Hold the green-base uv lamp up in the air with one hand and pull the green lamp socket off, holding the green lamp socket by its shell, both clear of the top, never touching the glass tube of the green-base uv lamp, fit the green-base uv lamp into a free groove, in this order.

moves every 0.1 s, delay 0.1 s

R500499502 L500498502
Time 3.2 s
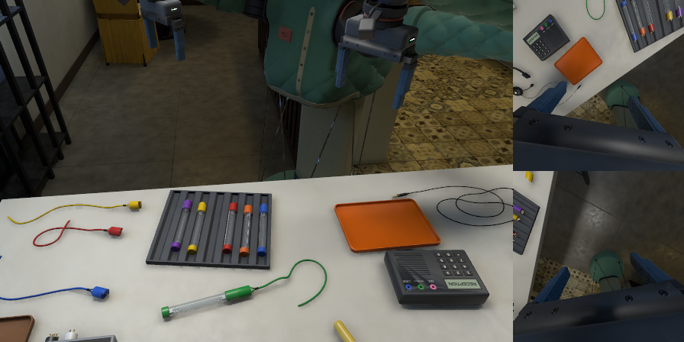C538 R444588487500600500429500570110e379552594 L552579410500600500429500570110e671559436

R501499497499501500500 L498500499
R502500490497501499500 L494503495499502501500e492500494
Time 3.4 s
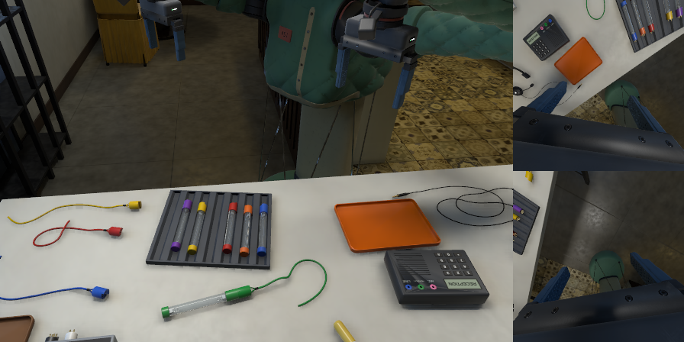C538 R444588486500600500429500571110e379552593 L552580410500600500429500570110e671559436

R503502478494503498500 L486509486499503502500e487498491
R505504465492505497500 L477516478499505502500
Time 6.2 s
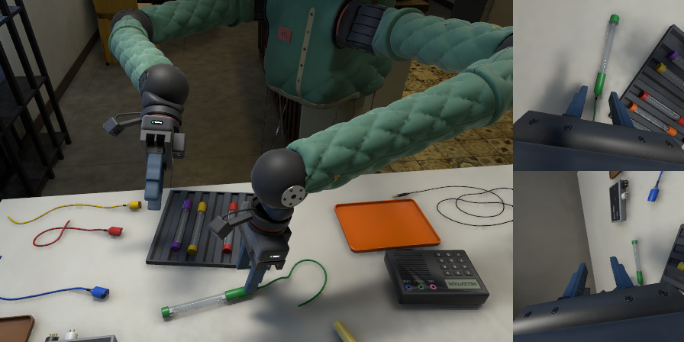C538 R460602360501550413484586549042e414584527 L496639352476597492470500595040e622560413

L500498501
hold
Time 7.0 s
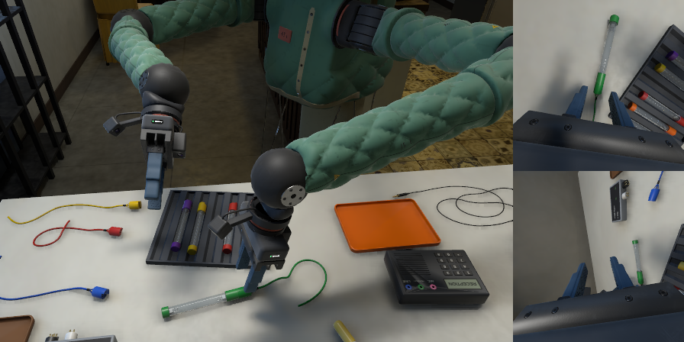C538 R460602361501550413484586549042e414584527 L496639352475597492470500595040e622560413

hold
L500498501
R500498502
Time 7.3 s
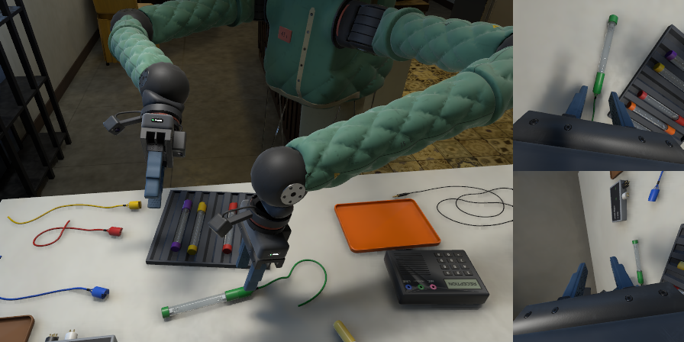C538 R460602361501550413484586549042e414584527 L496639353475597492470500595040e622560413

L500500502
L500505502
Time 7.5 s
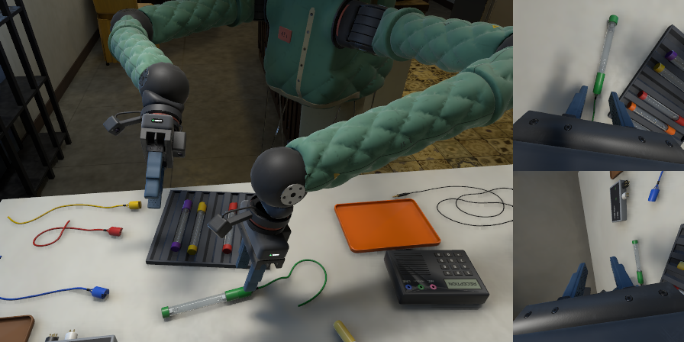C538 R460602361501550413484586549042e414584527 L496639353476597492470500595040e622560413

L500512501e492517495
L500518501e492522494
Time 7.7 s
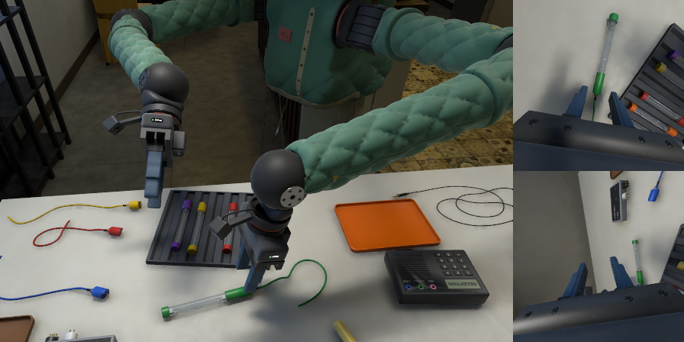C538 R460602361501550413484586549042e414584527 L496640353476597492470500595040e622561412

L500519501e491517495
L500516501
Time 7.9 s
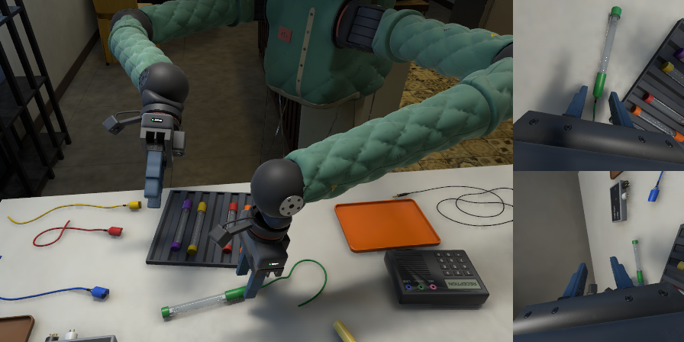C538 R460602361501550413484586549042e414584527 L496645353476597492470500595040e622565412

R500498502 L500510502
L500505502
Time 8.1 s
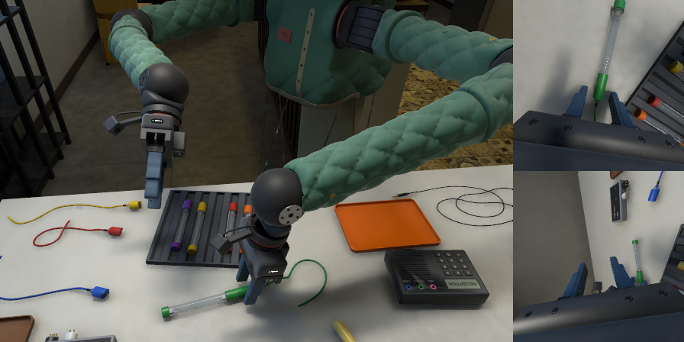C538 R460602361501550413484586549042e414584527 L496649352476597492470500595040e622567411

L501502502
hold
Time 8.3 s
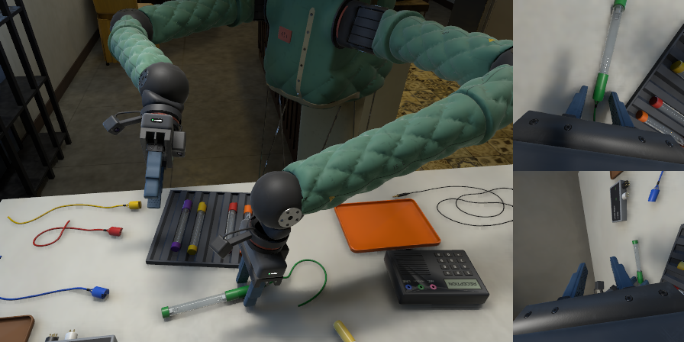C538 R459602361501550413484586549042e414584527 L496650353476597492470500595040e622567411

hold
L500498501500500500460
hold
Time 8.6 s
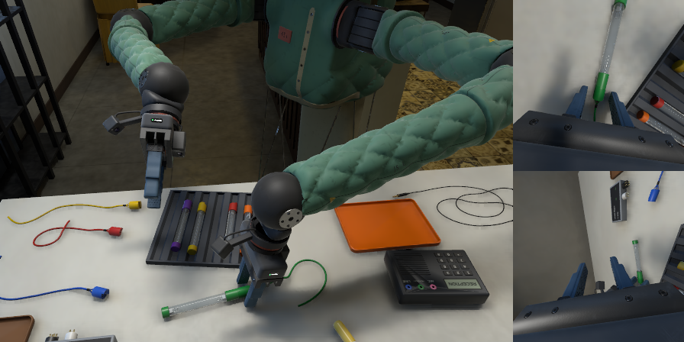C538 R459602361501550413484586549042e414584527 L496650353475597492470500595040e622567411

hold
hold
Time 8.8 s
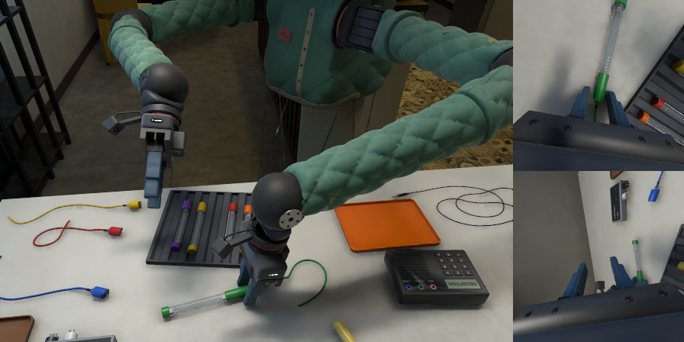C538 R459602361501550413484586549042e414584527 L496650353475597492470500595018e622568411

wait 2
L500497502
R500500500 L500492502
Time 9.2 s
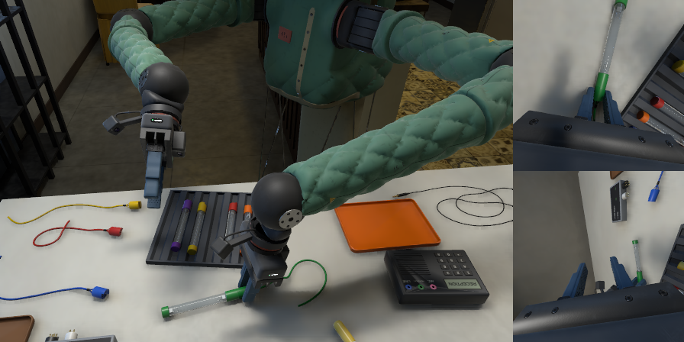C538 R459602361501550413484586549042e414584527 L496650353475597492470500595018e622567411

R500503497 L500484502
R501508493 L500472501
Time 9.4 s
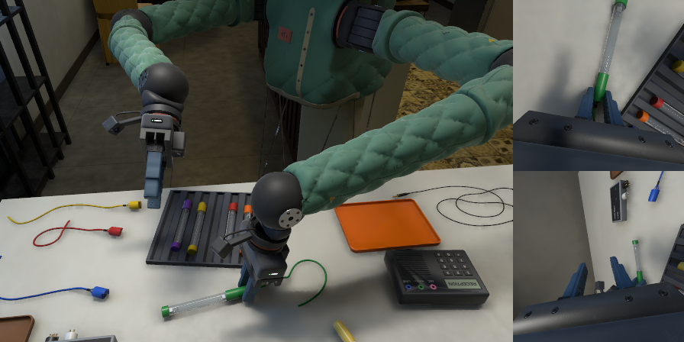C538 R459602360501550413484586549042e414585527 L496648353476597492470500595018e622567411

R501511490499501500500 L500462501e495490501
R500513488 L500454501e494487501
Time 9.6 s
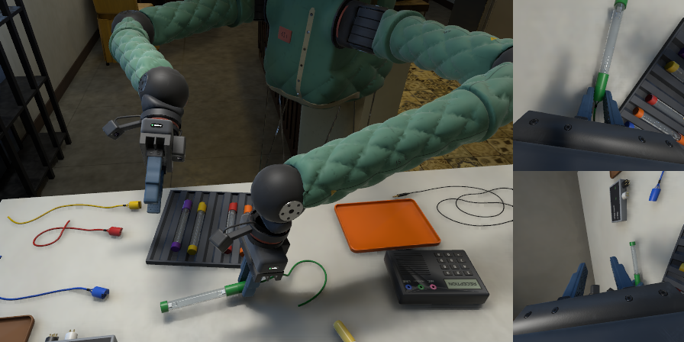C538 R460604359501550413484586549042e415585526 L496645353476597492470500595018e622566412

R500513488 L500451502e494487501
R501512489 L500454502e493488501
